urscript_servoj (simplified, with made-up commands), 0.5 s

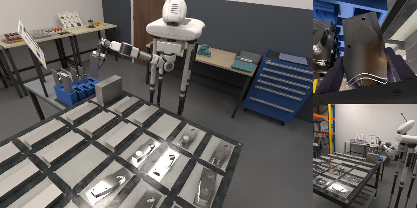R joints 50 113 104 80 101 102 45, 396 -604 179, 67 -7 -74, -11 98 -19, 68. Torso joints 676. Base. Camera 1590 329 820, -78 -23 -58, -32 94 6
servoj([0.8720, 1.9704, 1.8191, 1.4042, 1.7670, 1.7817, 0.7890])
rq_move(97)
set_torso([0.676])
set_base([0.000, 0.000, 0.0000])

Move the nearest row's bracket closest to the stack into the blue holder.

servoj([1.1202, 1.8563, 1.9419, 1.1006, 1.8841, 1.6630, 1.1723])
rq_move(120)
